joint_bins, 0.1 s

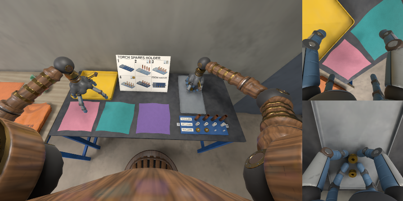R joints 49 66 -99 78 68 -77 -12, 736 -334 22, 0 0 -100, 71 71 0, 44, tips 0 -31 179, 32 0 179, 0 32 179, -32 0 179. L joints 84 67 -95 119 67 -97 125, 528 442 168, 0 0 -100, 0 -100 0, 195, tips 0 110 179, 110 0 179, 0 -110 179, -110 0 179. Torso joints 469. Base. Camera 105 3 848, 51 2 -86, 3 -100 0

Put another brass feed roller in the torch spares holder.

128 128 128 128 128 128 128 55 128 130 128 126 128 128 128 127 128 130 128 128 128 128 128 128 128 128 128 255 128 128 128 128 128 128 128 128 128 128 128 128 128 128 128 128
